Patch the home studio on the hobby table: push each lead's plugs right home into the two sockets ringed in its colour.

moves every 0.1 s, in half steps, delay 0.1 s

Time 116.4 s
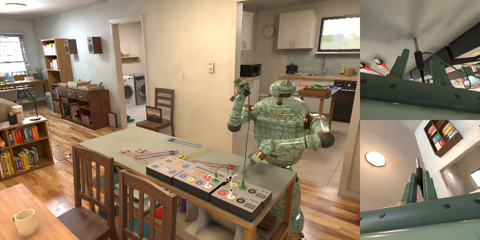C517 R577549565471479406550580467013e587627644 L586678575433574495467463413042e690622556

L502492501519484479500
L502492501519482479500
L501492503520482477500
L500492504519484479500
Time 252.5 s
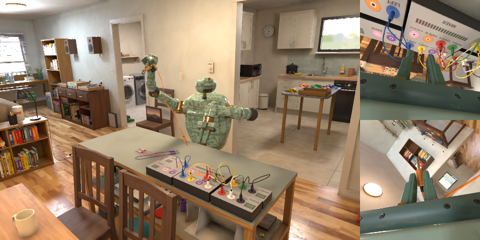C517 R445528637494520402559580513013e446579729 L528636592469583453584500445026e613606637

R502482501497498501500
R502490501497500501500
hold
hold
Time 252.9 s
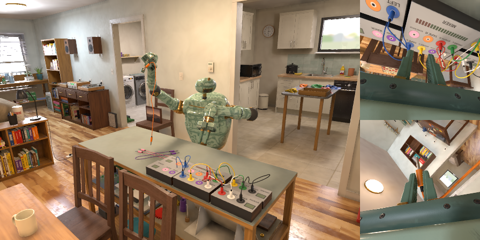C517 R446524637494517402558581511013e448577728 L528636592469583453584500445026e613606637

hold
hold
hold
hold
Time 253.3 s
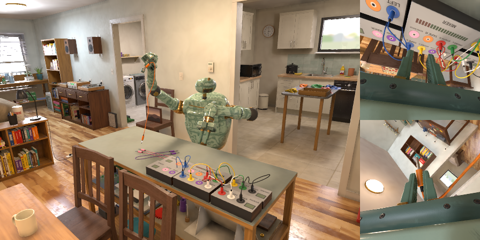C517 R446524637494517402558581511013e448577729 L528636592469583453584500445026e613606637

hold
hold
hold
hold
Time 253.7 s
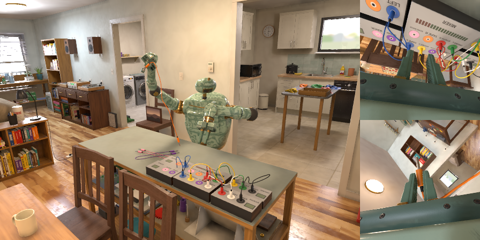C517 R446524637494517402558581511013e448577729 L528636592469583453584500445026e613606637

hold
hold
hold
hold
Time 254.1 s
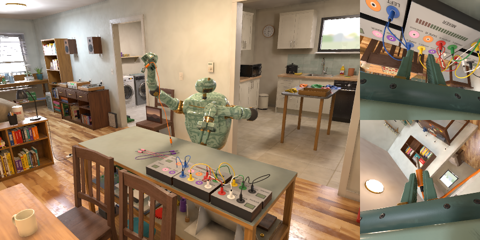C517 R446524637494517402558581511013e448577729 L528636592469583453584500445026e613606637

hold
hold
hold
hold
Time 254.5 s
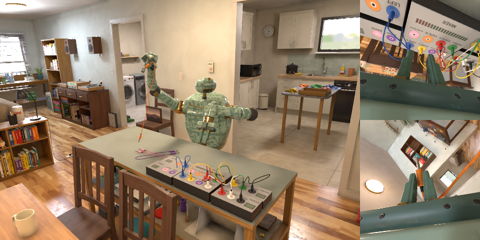C517 R446524637494517402558581511013e448577729 L528636592469583453584500445026e613606637

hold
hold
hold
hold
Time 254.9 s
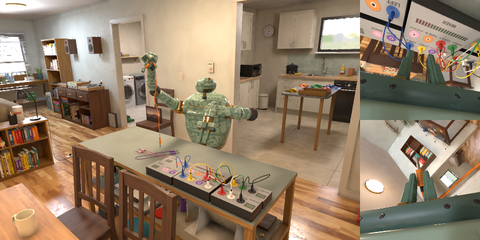C517 R446524637494517402558581511013e448577729 L528636592469583453584500445026e613606637

R501506503 L493500515500508500540
R501516503 L482504531500516500540
R501530503 L465508558500522500540
R501542503 L450512582499528502531
